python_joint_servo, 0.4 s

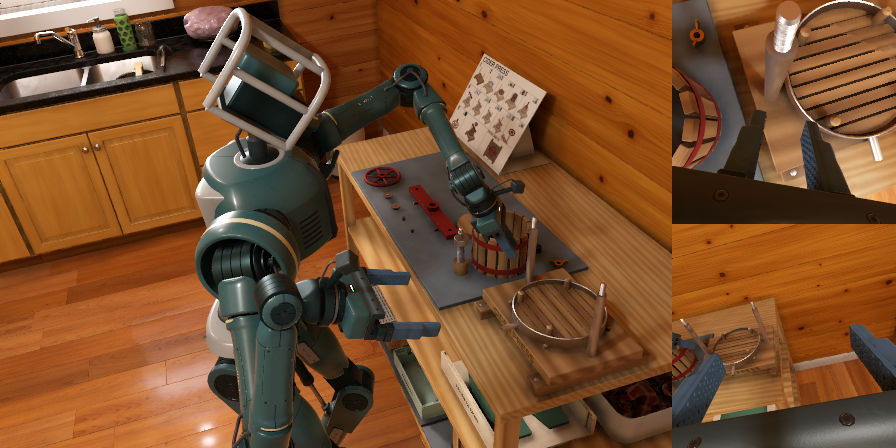R joints 14 44 50 142 -93 95 7, 353 -330 439, 87 39 -31, 41 -91 0, 110. L joints 109 38 -125 108 -115 53 77, 535 167 175, 50 -4 -87, -7 -100 0, 32. Torso joints 419. Base. Camera 414 -1013 1047, -20 81 -55, 98 17 -10
right.servo_j([0.252, 0.772, 0.877, 2.475, -1.626, 1.654, 0.122])
right.gripper.move(0.110)
left.servo_j([1.899, 0.671, -2.179, 1.891, -2.008, 0.920, 1.344])
left.gripper.move(0.032)
torso.move(0.419)
base.move(0.000, 0.000, 0.000)

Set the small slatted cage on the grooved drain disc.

right.servo_j([0.251, 0.771, 0.877, 2.476, -1.627, 1.654, 0.122])
left.servo_j([1.913, 0.913, -2.182, 1.998, -2.061, 0.970, 1.297])
